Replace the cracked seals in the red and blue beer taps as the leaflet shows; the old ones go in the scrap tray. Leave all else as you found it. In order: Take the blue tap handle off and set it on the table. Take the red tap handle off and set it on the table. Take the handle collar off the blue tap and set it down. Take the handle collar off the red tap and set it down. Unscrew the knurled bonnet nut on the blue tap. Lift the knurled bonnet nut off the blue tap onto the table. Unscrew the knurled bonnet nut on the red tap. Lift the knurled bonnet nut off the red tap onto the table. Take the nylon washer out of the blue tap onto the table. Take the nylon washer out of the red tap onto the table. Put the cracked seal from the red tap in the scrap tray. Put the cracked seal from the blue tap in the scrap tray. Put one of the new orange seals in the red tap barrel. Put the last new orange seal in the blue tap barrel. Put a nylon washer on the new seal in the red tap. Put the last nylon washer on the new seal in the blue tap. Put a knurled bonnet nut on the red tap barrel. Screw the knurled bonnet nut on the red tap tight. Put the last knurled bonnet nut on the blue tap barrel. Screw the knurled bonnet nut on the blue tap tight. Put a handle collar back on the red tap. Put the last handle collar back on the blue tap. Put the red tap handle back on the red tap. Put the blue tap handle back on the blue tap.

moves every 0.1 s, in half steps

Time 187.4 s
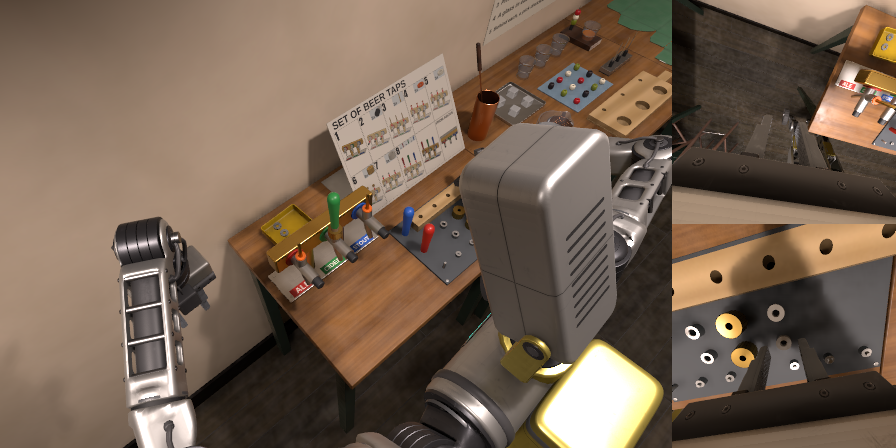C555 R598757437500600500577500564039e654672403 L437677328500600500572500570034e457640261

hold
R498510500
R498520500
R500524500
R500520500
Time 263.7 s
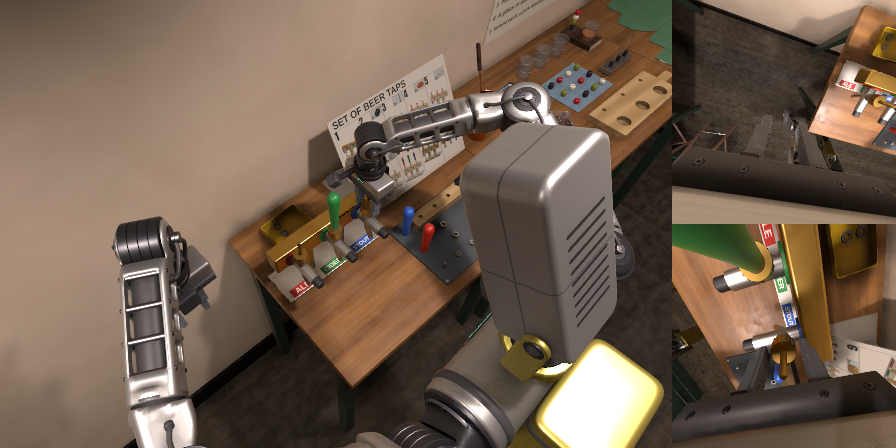C555 R514719412500600500439500579042e584649416 L437677328500600500572500570034e457640261

hold
R500500498500490500500
R500500498500474500500
R500500500500448500500
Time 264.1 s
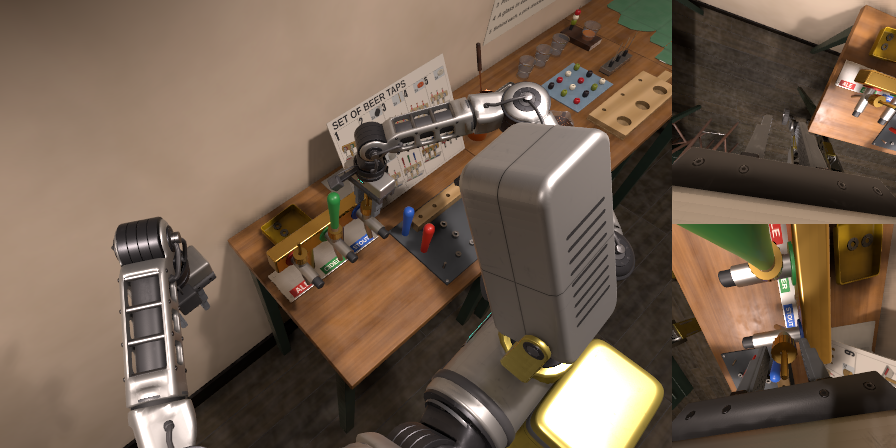C555 R514719412500600500429500570042e584650416 L437677328500600500572500570034e457640261

R500500500500416500500
R500500500500396500500
R500500500500390500500
R500500500502388500500
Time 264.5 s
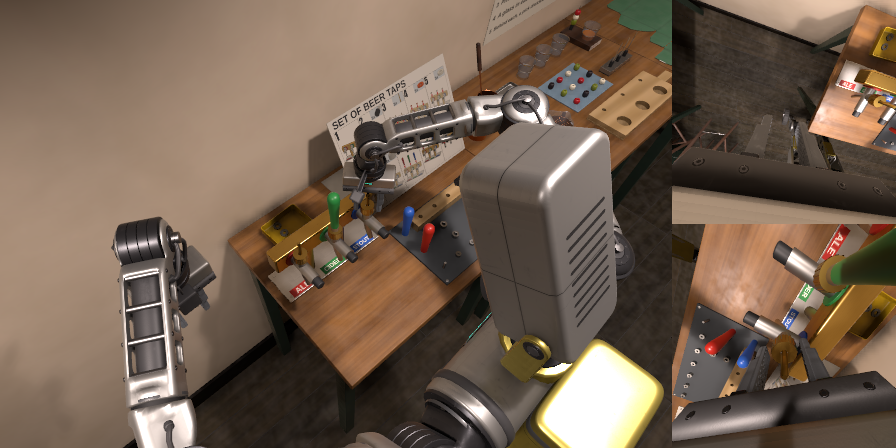C555 R514719412500600500400500502042e585652417 L437677328500600500572500570034e457640261

R500500500500388500500e502508502
R500500500500388500500
R500500500500390500500
R500500500500388500500
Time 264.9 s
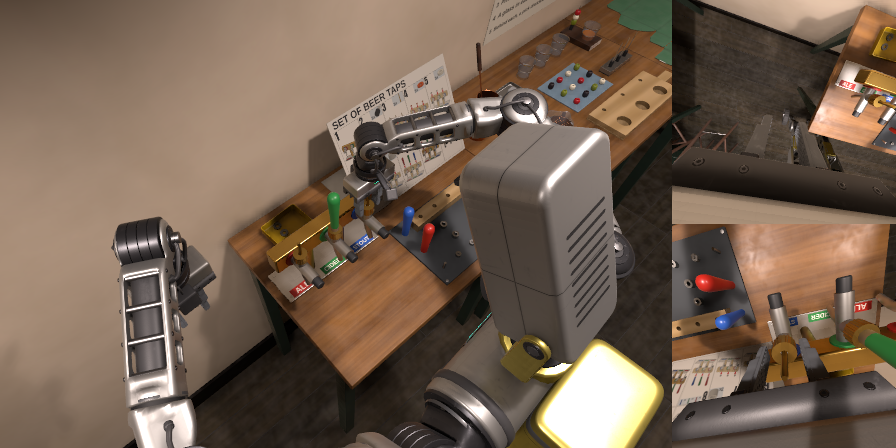C555 R514719412500600500424500435042e585655417 L437677328500600500572500570034e457640261

R500500500500388500500e502502500
R500500500500388500500
R500500500500388500500
R500500500500404500500
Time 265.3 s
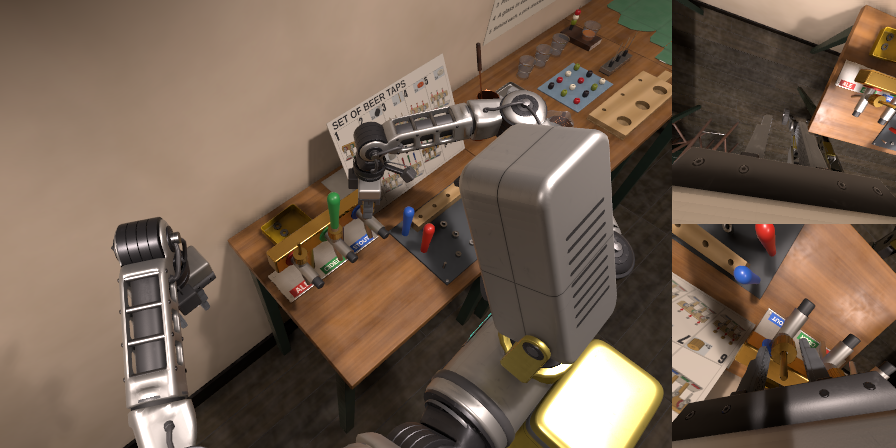C555 R514719412500600500496500400042e585656418 L437677328500600500572500570034e457640261

R500500502500434500500
R500500500500462500500
R500500500500484500500
hold
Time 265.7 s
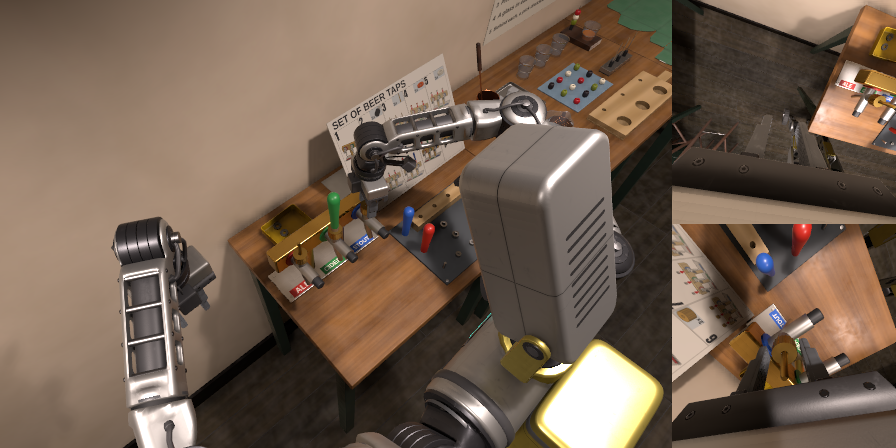C555 R514719412500600500530500405042e585657418 L437677328500600500572500570034e457640261

hold
R500500500500500500460
R500500500500500500460
R500500500500500500463
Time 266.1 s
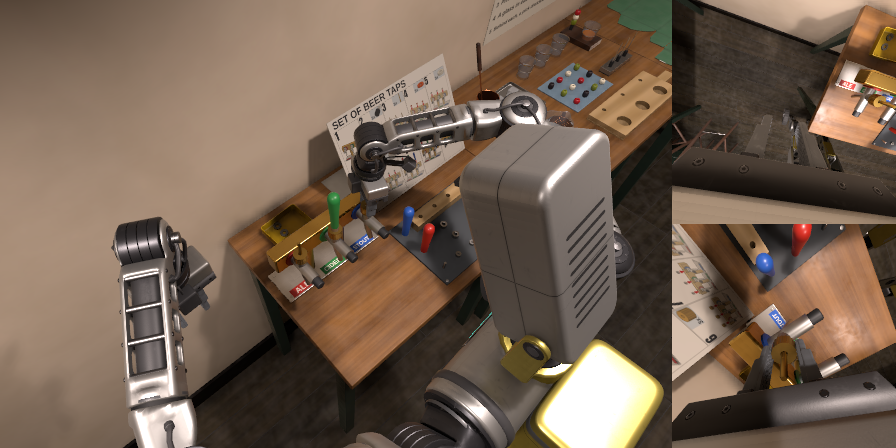C555 R514719412500600500530500405032e585657418 L437677328500600500572500570034e457640261

hold
R500500500500504500500
R500500500500518500500
R500500500500536500500
R500500500500568500500
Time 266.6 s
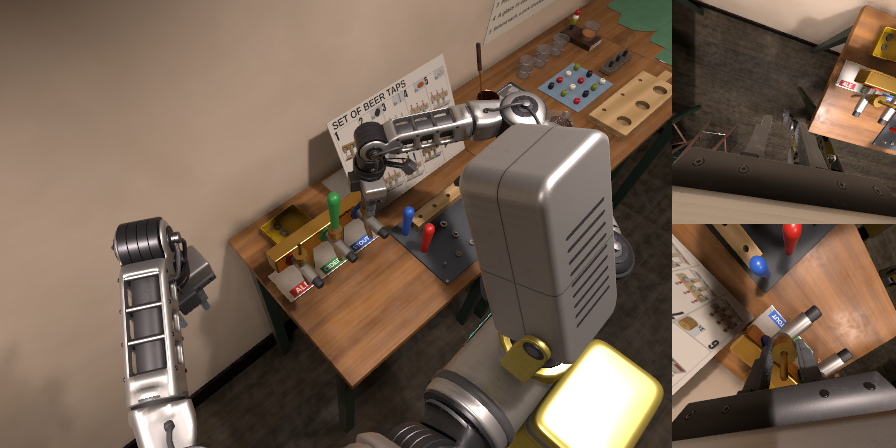C555 R514719412500600500517500401032e585657418 L437677328500600500572500570034e457640261

R500500500500596500500
R500500500500608500500e498488498
R500500502500612500500
R500500502500612500500
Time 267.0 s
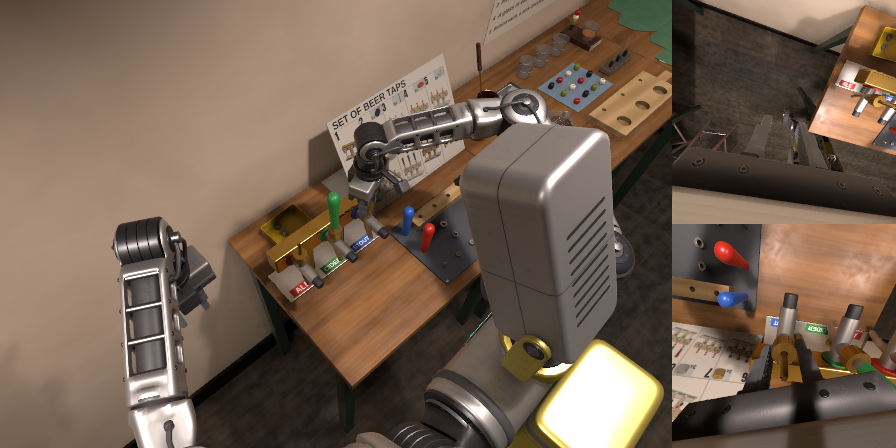C555 R514719412500600500445500417032e585655418 L437677328500600500572500570034e457640261

R500500502500612500500
R500500502500612500500e499486496
R500500502500612500500
R500500502500612500500
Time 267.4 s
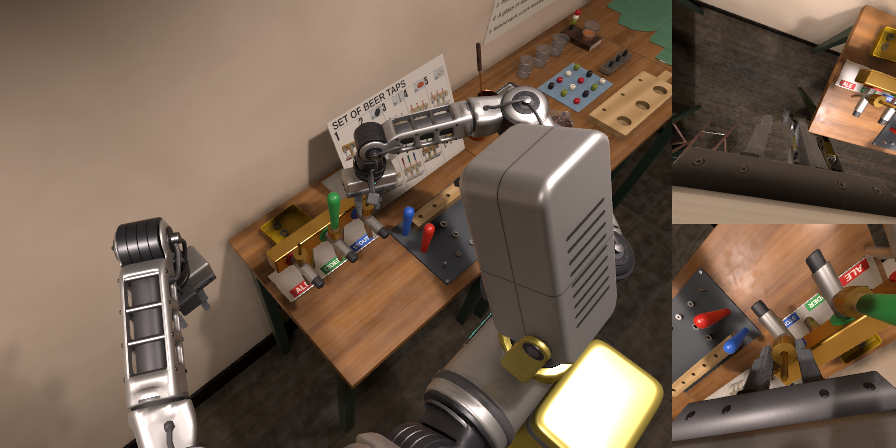C555 R514719412500600500401500484032e585653417 L437677327500600500572500570034e457640261

R500500502500612500500
R502500502500612500500
R502500502500608500500
R502500502500582500500e499486496
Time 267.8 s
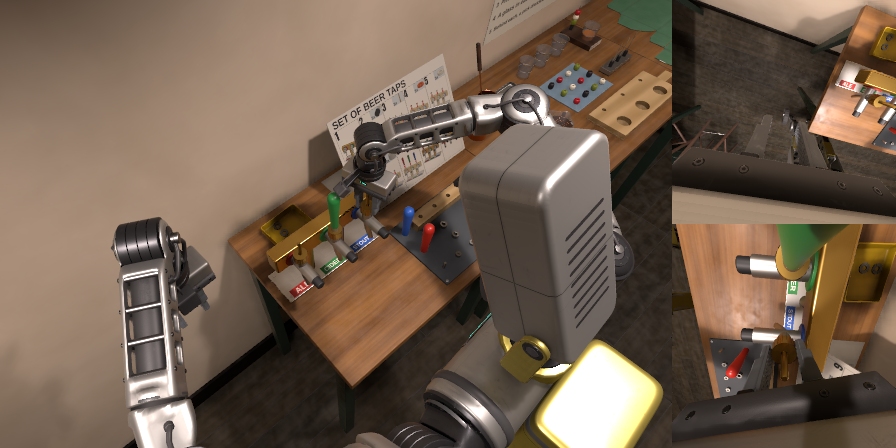C555 R514719412500600500421500561032e585651416 L437677328500600500572500570034e457640261

R502500502500552500500
R502500502500526500500
hold
hold
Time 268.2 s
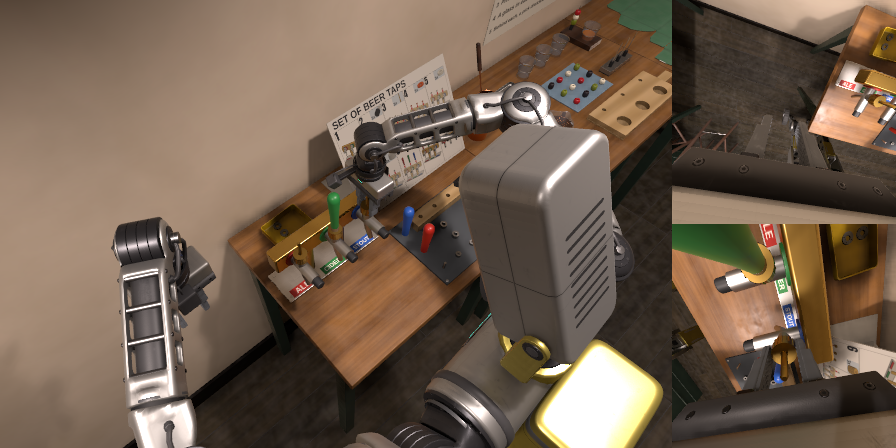C555 R513719412500600500438500579032e584650416 L437677328500600500572500570034e457640261

R502500502500500500510
hold
R502500500
hold
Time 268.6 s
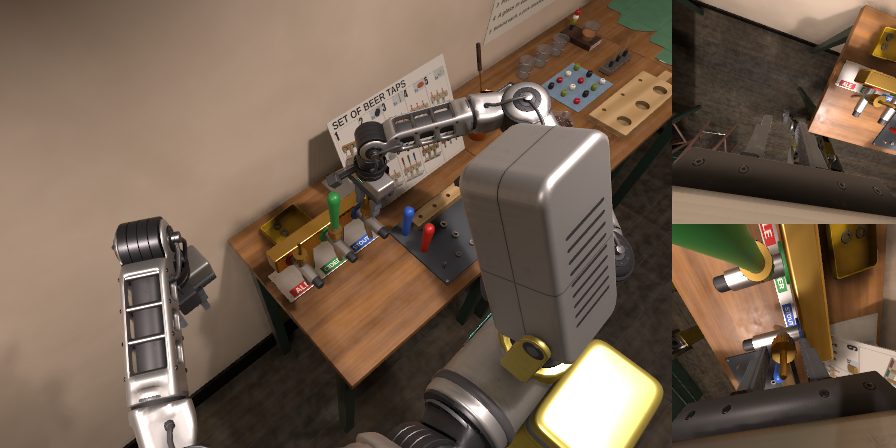C555 R514719412500600500439500579042e584650416 L437677328500600500572500570034e457640261

R500500500500496500500
R500500500500484500500
R500498500500464500500
R500498500500432500500
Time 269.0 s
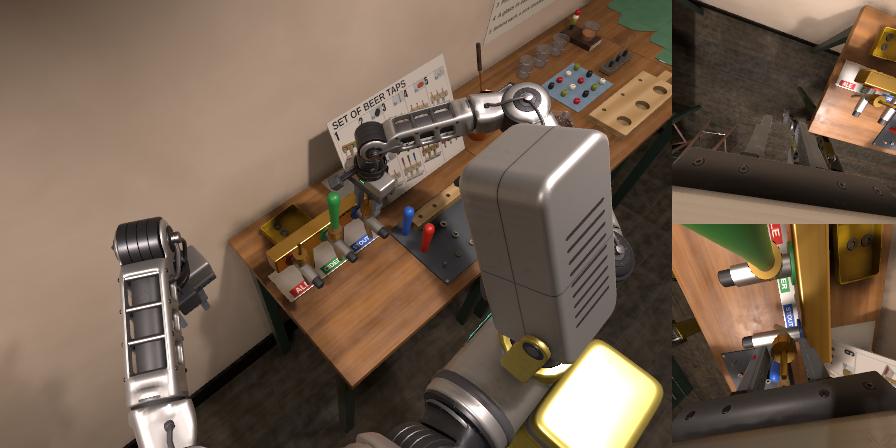C555 R514719412500600500432500573042e585650416 L437677328500600500572500570034e457640261

R500500500502404500500
R500500500502392500500
R500500498500388500500
R500500500500388500500
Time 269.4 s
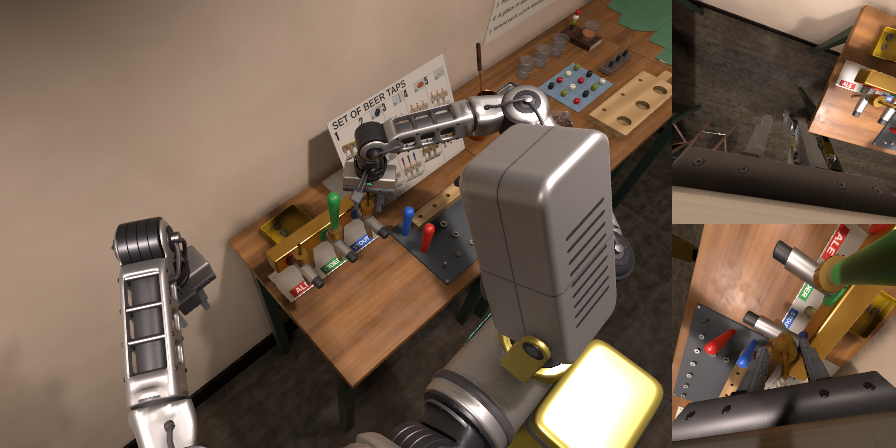C555 R514719412500600500400500502042e585653417 L437677328500600500572500570034e457640261

R500502500500388500500e500506502
R500500500500388500500
R500500500500388500500
R500500502500388500500
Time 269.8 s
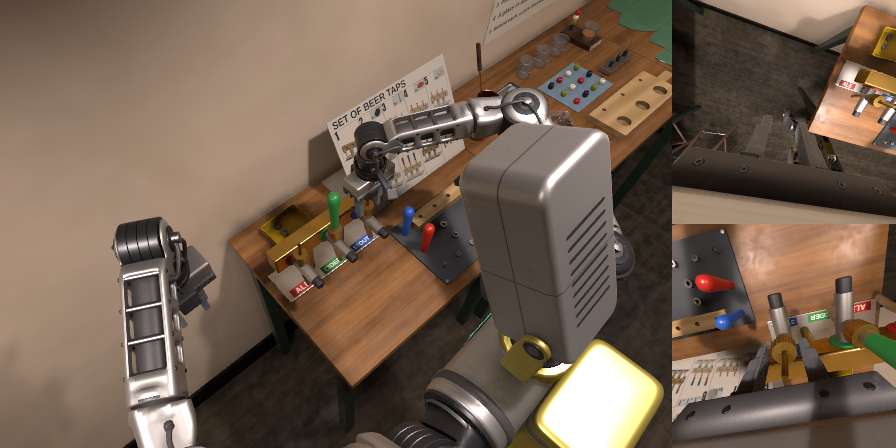C555 R514719412500600500431500428042e585655417 L437677328500600500572500570034e457640261

R500500500500388500500
R500500500500390500500
R500500500500394500500e500502500
R500500500500418500500
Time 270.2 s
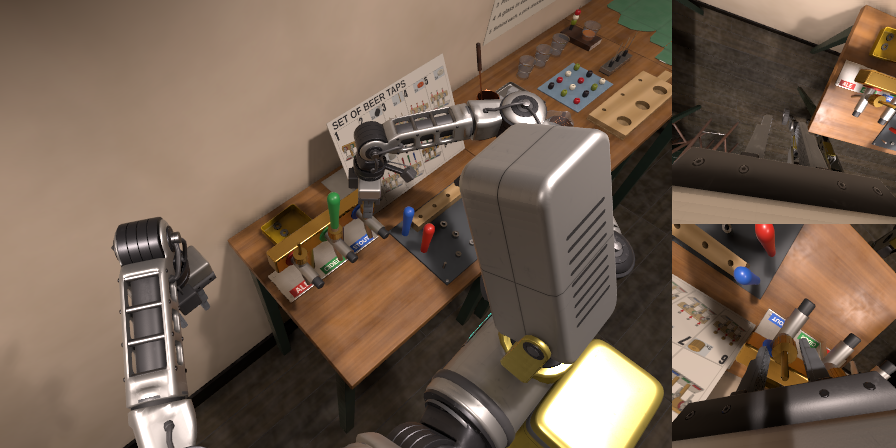C555 R514719412500600500505500400042e585657418 L437677328500600500572500570034e457640261

R498500500500446500500
R500500500500474500500
R500500500
hold
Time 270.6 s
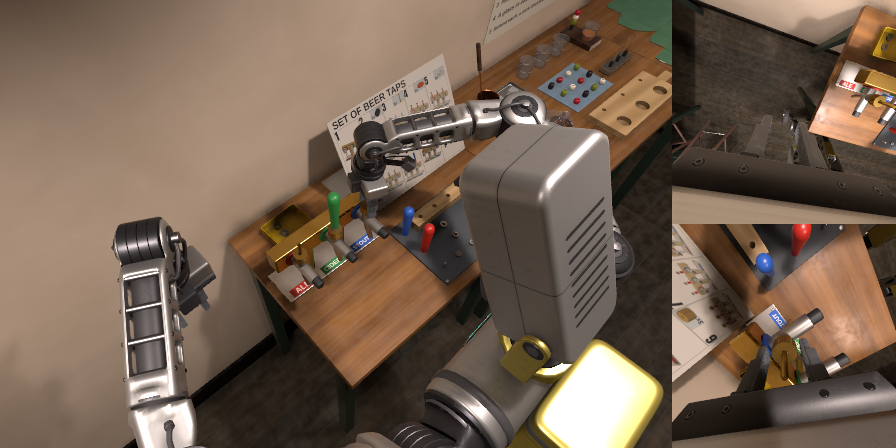C555 R514719412500600500529500404042e585657418 L437677328500600500572500570034e457640261

hold
R500500500500500500460
R500500500500500500460
R500500500500500500467
hold
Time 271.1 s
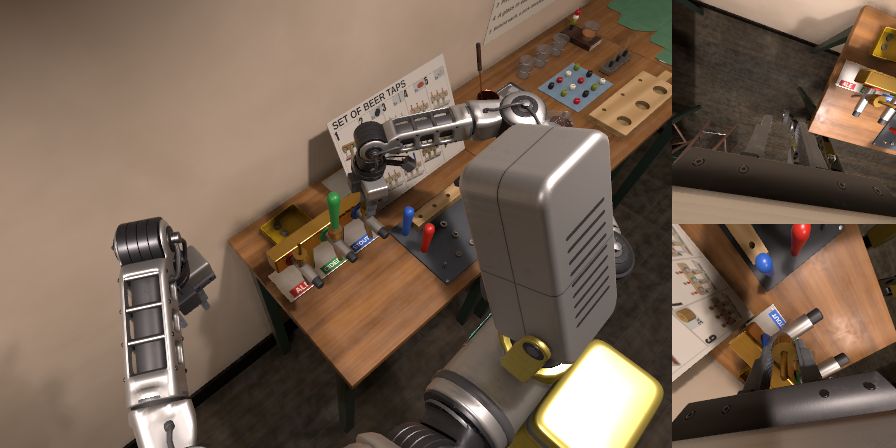C555 R514719412500600500530499404031e585657418 L437677328500600500572500570034e457640261

R500500500500508500500
R500500500500524500500
R500500500500552500500
R500500500500584500500
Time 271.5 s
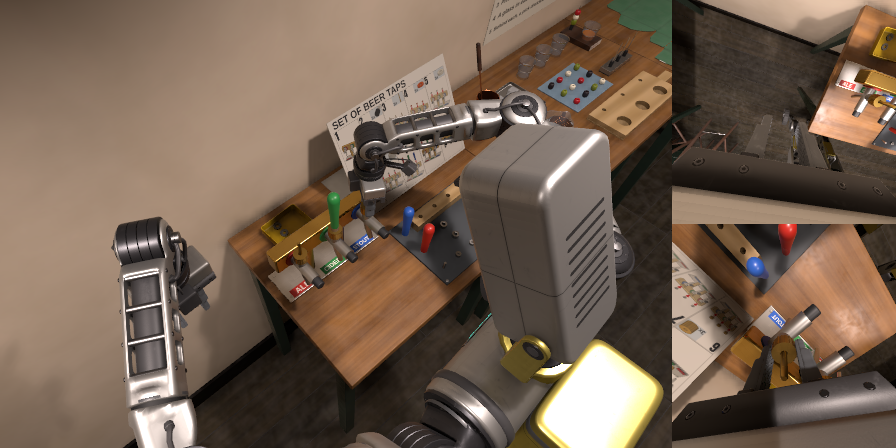C555 R514719412500600500510500401031e585657418 L437677328500600500572500570034e457640261

R500500500500604500500
R500500500500610500500
R500500502500612500500e498488498
R500500502500612500500
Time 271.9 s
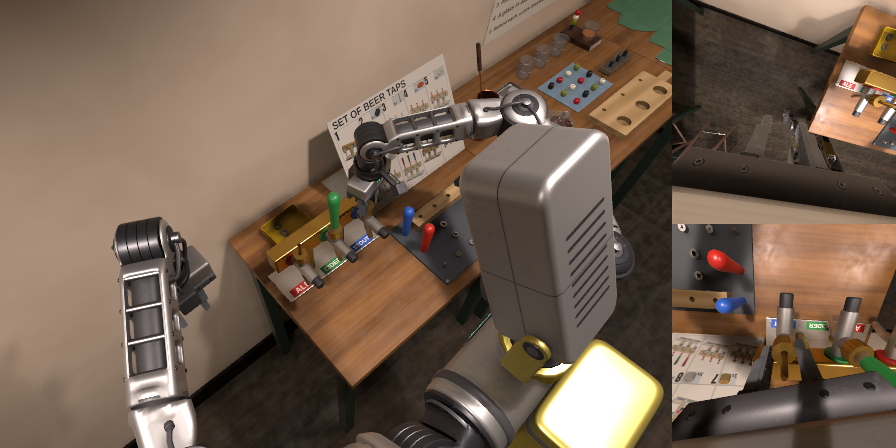C555 R514719412500600500436500423031e585655418 L437677328500600500572500570034e457640261

R500500502500612500500
R500500502500612500500
R500500502500612500500e499484496
R500500502500612500500
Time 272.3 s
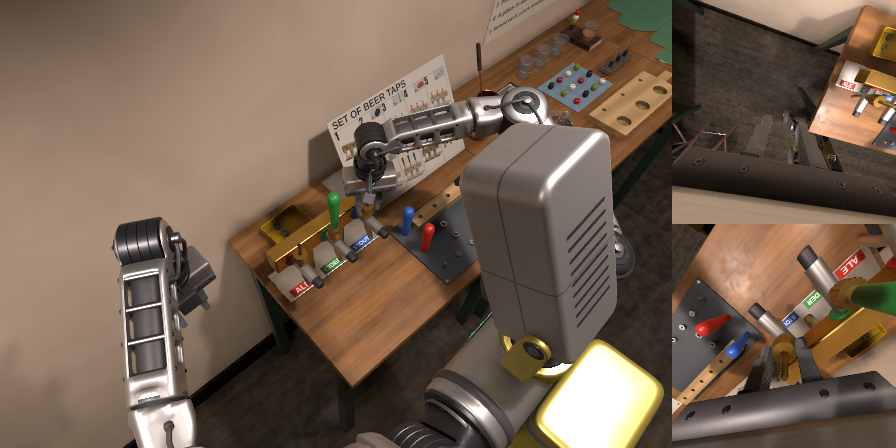C555 R514719412500600500400500494031e585653417 L437677328500600500572500570034e457640261

R502500502500612500500
R502500502500612500500
R502500502500596500500
R502500502500568500500
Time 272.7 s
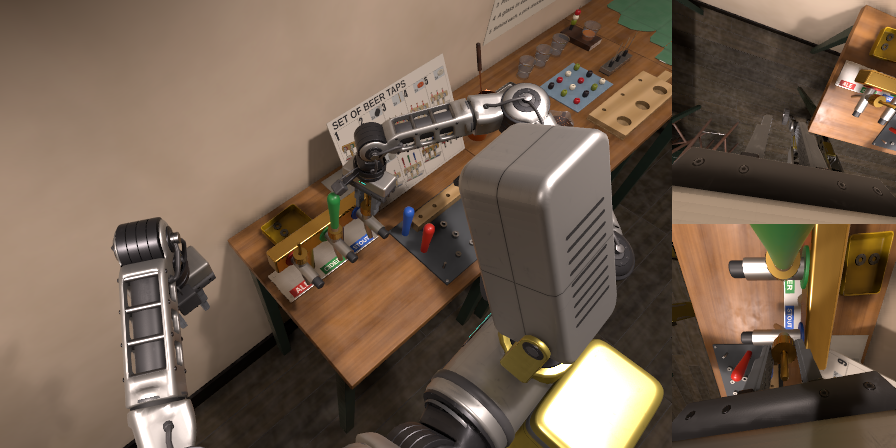C555 R514719412500600500425500566031e584651416 L437677328500600500572500570034e457640261

R502500502500540500500
hold
R502500502500504500500
hold
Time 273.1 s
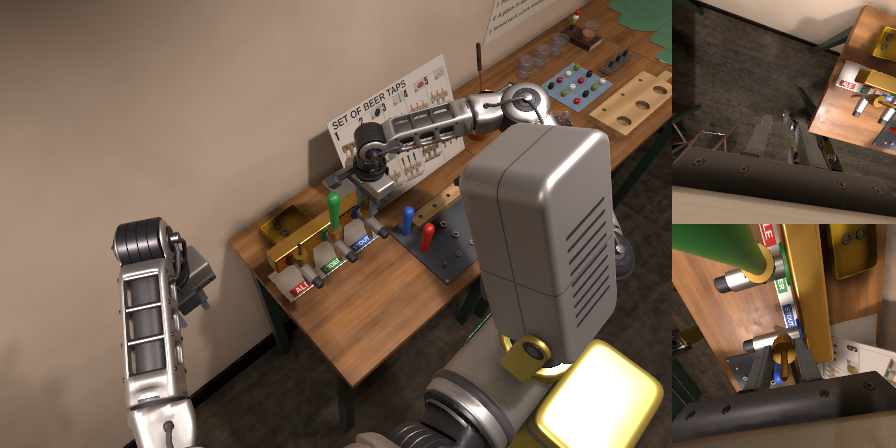C555 R514719412500600500438500579031e584650416 L437677328500600500572500570034e457640261

hold
R502500502500500500511
hold
hold
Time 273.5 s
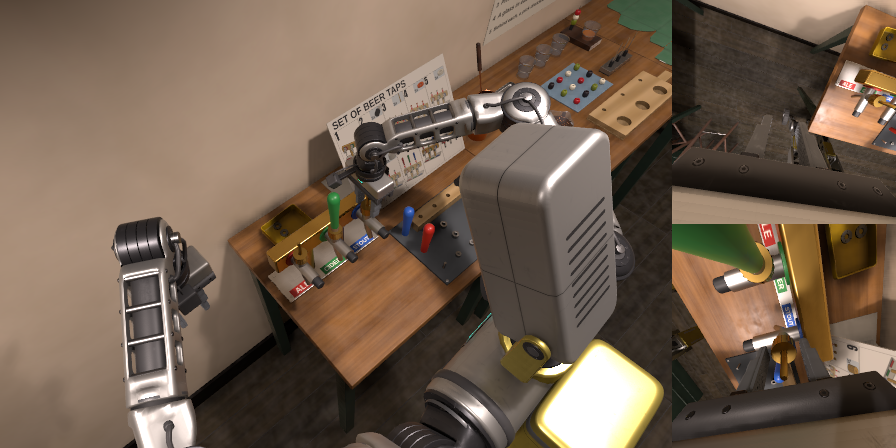C555 R514719412500600500439500579042e584650416 L437677328500600500572500570034e457640261

hold
R500500498500490500500
R500498498500474500500
R500498500500448500500
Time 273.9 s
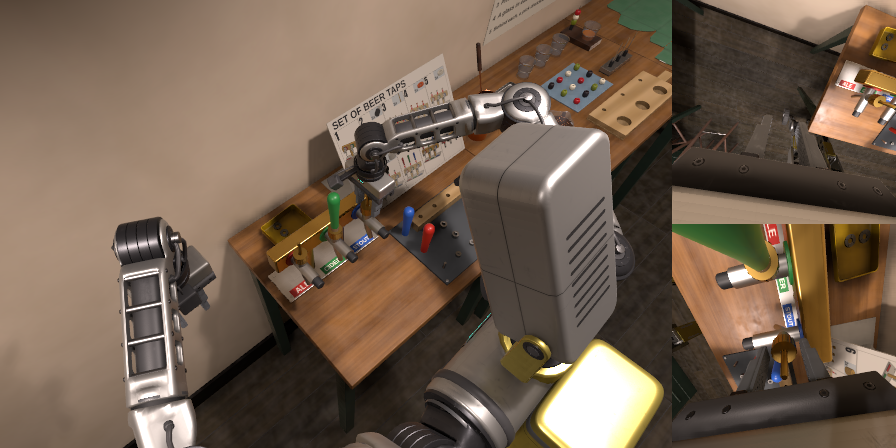C555 R514719412500600500432500574042e585650416 L437677328500600500572500570034e457640261

R500500500500416500500
R500502500500396500500e500508502
R500500500500390500500
R500498500500388500500
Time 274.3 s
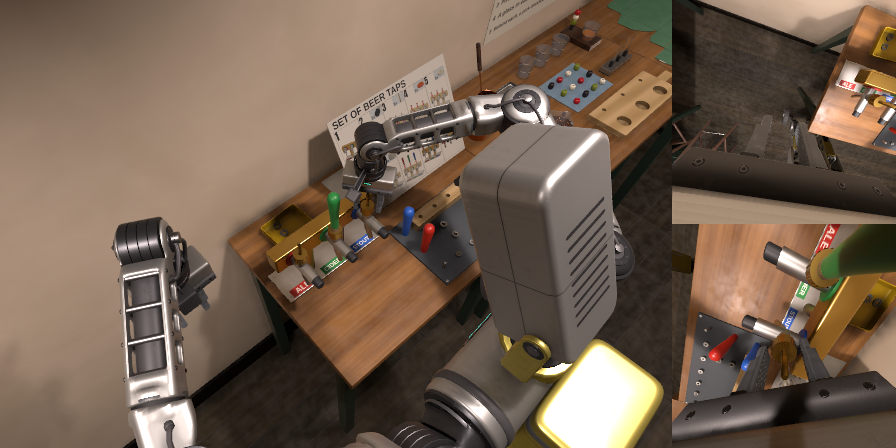C555 R514719412500600500401500512042e585652417 L437677328500600500572500570034e457640261

R500500500500388500500
R500502500500388500500
R500500500502388500500
R500500500500388500500e500502500
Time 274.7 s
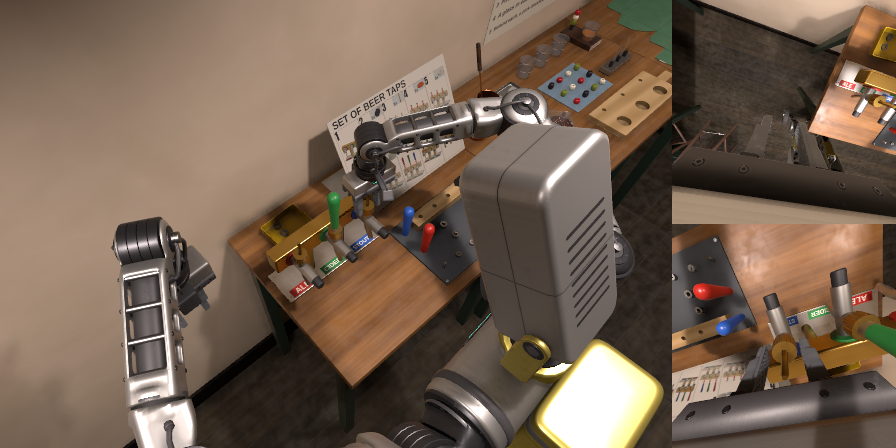C555 R514719412500600500418500443042e585655418 L437677328500600500572500570034e457640261

R500500500500388500500
R500500500500388500500
R500500500500388500500
R500500500500404500500
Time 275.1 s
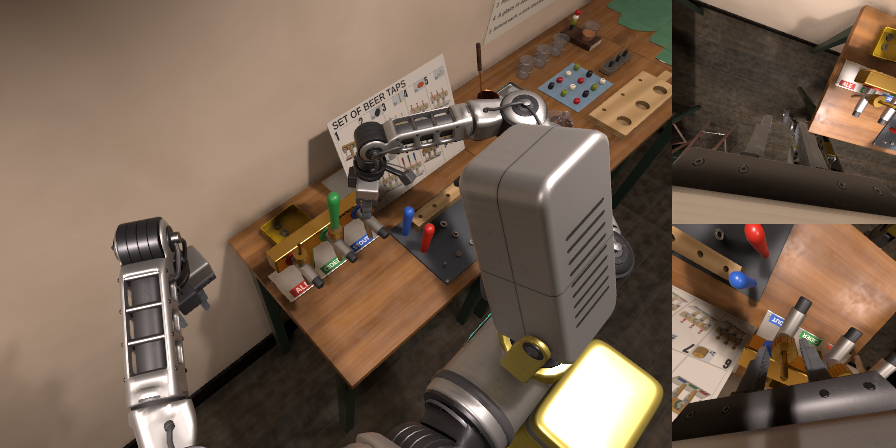C555 R514719412500600500486500401042e585656418 L437677328500600500572500570034e457640261

R500500500500434500500
R500500500500462500500
R500500500500484500500
hold
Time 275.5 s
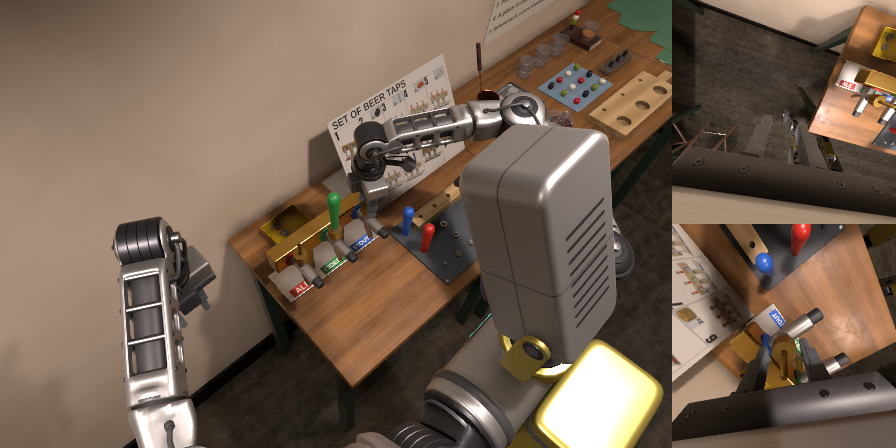C555 R514719412500600500530500405042e585657418 L437677328500600500572500570034e457640261

hold
R500500500500500500460
R500500500500500500460
R500500500500500500460
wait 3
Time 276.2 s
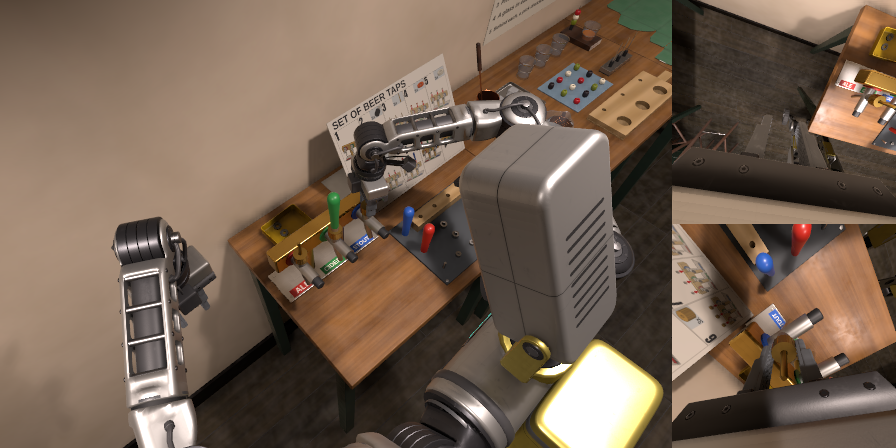C555 R514719412500600500530500405032e585657418 L437677328500600500572500570034e457640261

R500500500500502500490
R500500500500500500490
R500500500500502500490
R500500500500516500500
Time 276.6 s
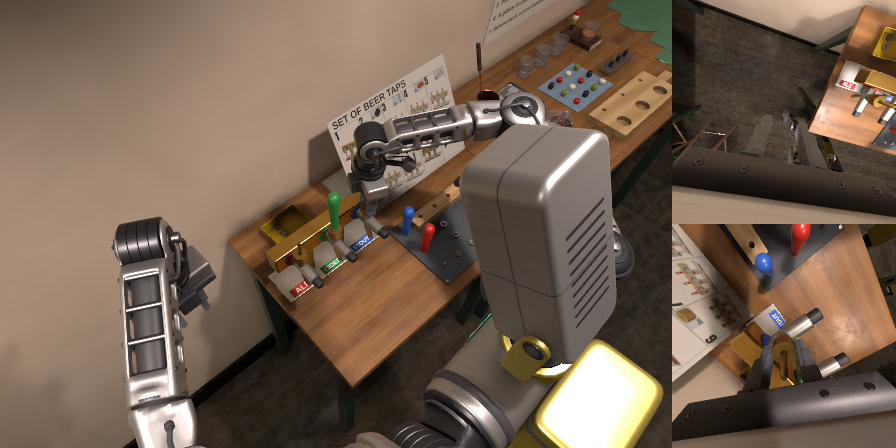C555 R514719412500600500528500404032e585657418 L437677328500600500572500570034e457640261

R500500500500536500500
R500500500500568500500
R500500500500596500500e498488498
R500500500500610500500
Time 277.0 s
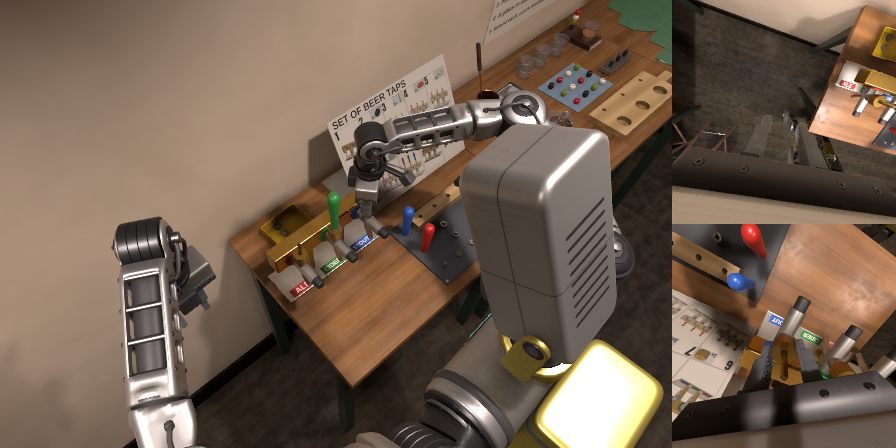C555 R514719412500600500473500404032e585656418 L437677328500600500572500570034e457640261

R500500500500612500500
R500500502500612500500
R500500502500612500500
R500500502500612500500e499484496
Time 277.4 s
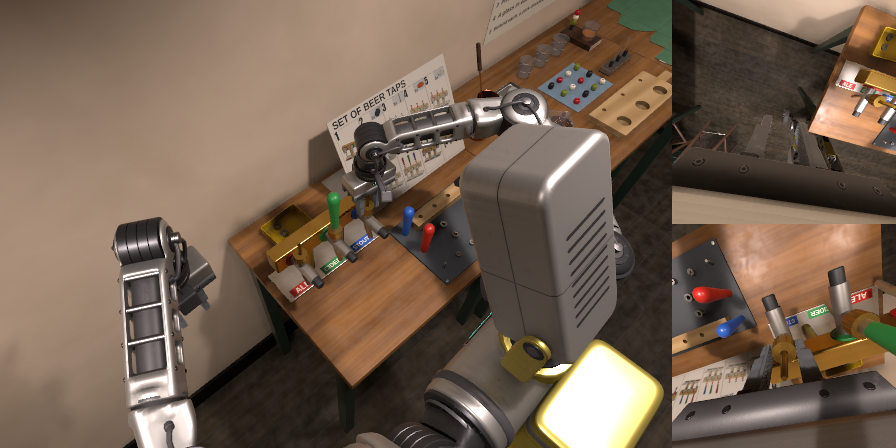C555 R514719412500600500411500455032e585655417 L437677328500600500572500570034e457640261

R500500502500612500500
R500500502500612500500
R500500502500612500500
R502500502500612500500
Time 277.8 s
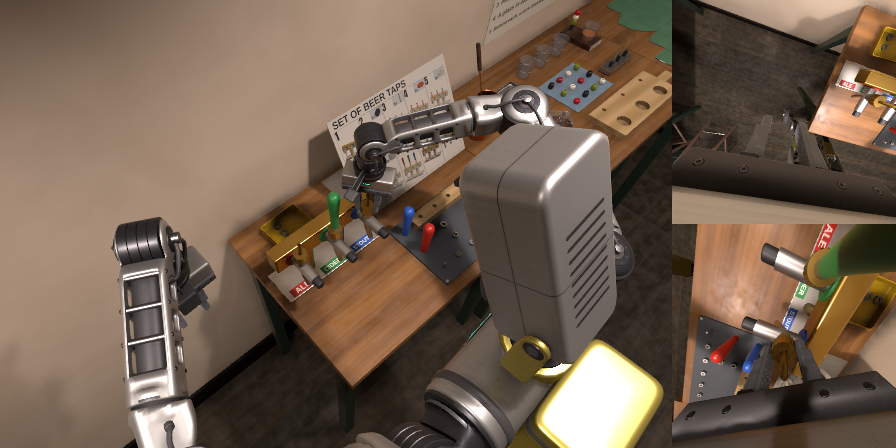C555 R514719412500600500406500535032e585652417 L437677328500600500572500570034e457640261

R502500502500608500500
R502500502500582500500
R502500502500552500500
R502500502500526500500
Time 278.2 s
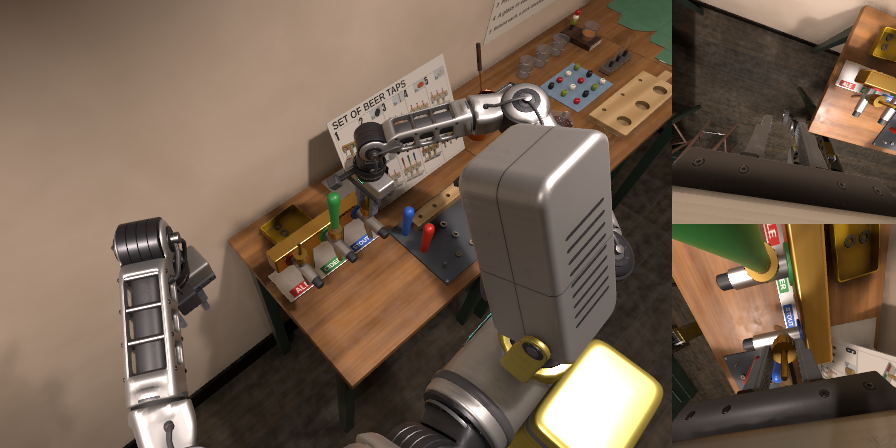C555 R514719412500600500437500578032e584651416 L437677328500600500572500570034e457640261

R502500502500510500500
hold
hold
R502500502500498500510
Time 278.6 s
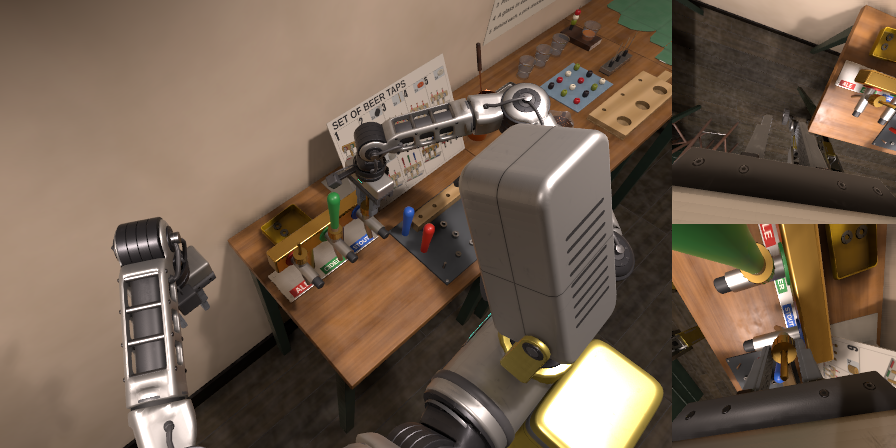C555 R514719412500600500439500579032e584651416 L437677328500600500572500570034e457640261

hold
hold
R500500498
R500500498500498500500
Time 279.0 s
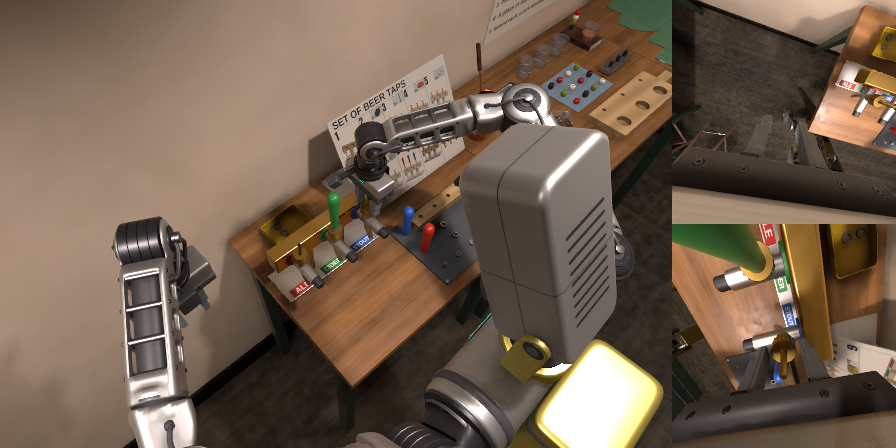C555 R514719412500600500438500579042e585651416 L437677328500600500572500570034e457640261

R500500500500484500500
R500498500500464500500e498498500
R500498500500432500500
R498500500500404500500
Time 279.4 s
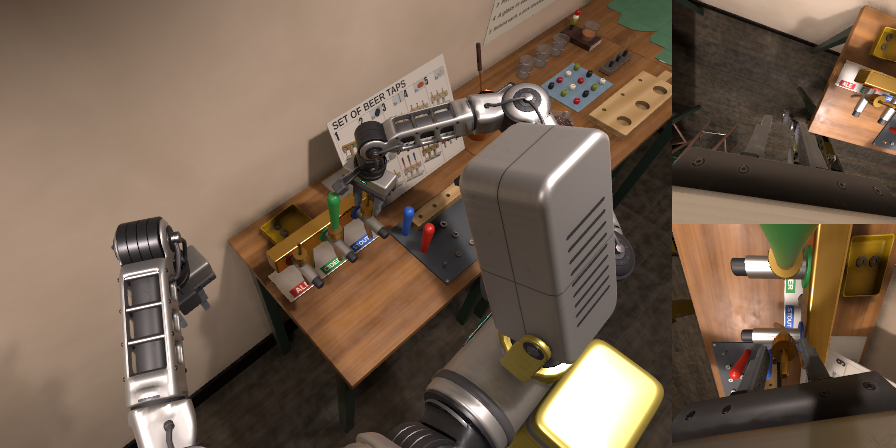C555 R514719412500600500414500551042e585651416 L437677328500600500572500570034e457640261

R500502500500390500500
R500500500500388500500
R500500500500388500500
R500500500500388500500e502502500
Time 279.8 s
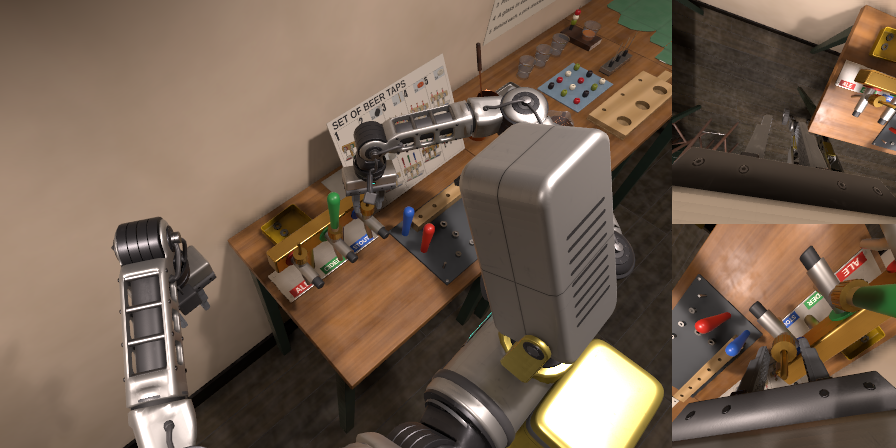C555 R514719412500600499404500471042e585654417 L437677328500600500572500570034e457640261

R500500500502388500500
R500500500502388500500
R502500500500390500500
R500500500498390500500
